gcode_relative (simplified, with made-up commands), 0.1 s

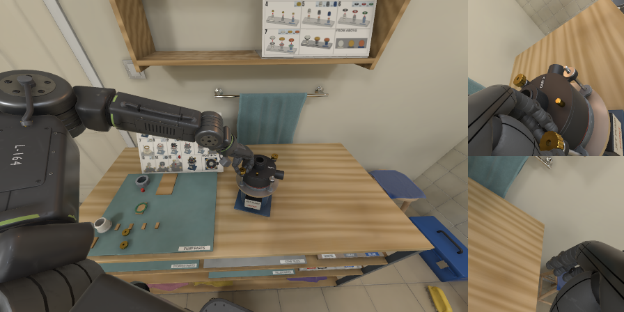R 419 -385 382, 0 0 -100, 100 0 0, 81, tips 13 -10 103, 18 89 104, 3 90 105, -11 90 102, -24 88 86. L 482 108 227, -2 2 -100, -70 71 3, 15, tips 14 -26 104, 20 -53 105, 4 -54 105, -8 -35 47, -18 -35 43. Base. Head 18 42. Camera 132 24 614, 71 23 -67, 31 -95 0

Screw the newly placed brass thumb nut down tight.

T1 G91 G1 X-0.3 Y0.3 Z0.2
T2 G91 G1 X0.1 Y0.4 Z0.1 A0.0 B0.2 C-11.0 S0.8
T2 M100 (thumb) -0.5 1.6 0.6
T2 M100 (index) 0.4 -1.0 0.0
T2 M100 (middle) 0.0 -1.0 0.0
